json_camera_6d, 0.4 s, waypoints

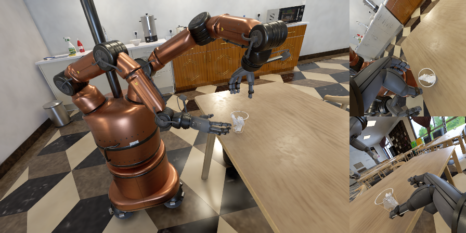R 176 16 636, 89 -10 45, 45 41 -79, 81, tips 13 -10 103, 18 89 104, 3 90 105, -11 90 102. L 257 -89 608, 16 89 43, 30 37 -88, 60, tips 13 -3 104, 17 -75 105, 3 -76 105, -11 -77 102. Camera 1205, -13 -85 -51
{"right": {"position": [0.176, 0.016, 0.636], "rotation": [0.104, -0.906, -0.411, 0.451, 0.411, -0.792], "gripper": 0.081, "thumb": [0.013, -0.010, 0.103], "index": [0.018, 0.089, 0.104], "middle": [0.003, 0.090, 0.105], "ring": [-0.011, 0.090, 0.102]}, "left": {"position": [0.257, -0.089, 0.608], "rotation": [0.940, -0.273, 0.205, 0.299, 0.369, -0.880], "gripper": 0.060, "thumb": [0.013, -0.003, 0.104], "index": [0.017, -0.075, 0.105], "middle": [0.003, -0.076, 0.105], "ring": [-0.011, -0.077, 0.102]}}

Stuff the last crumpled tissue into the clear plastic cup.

{"done": true}
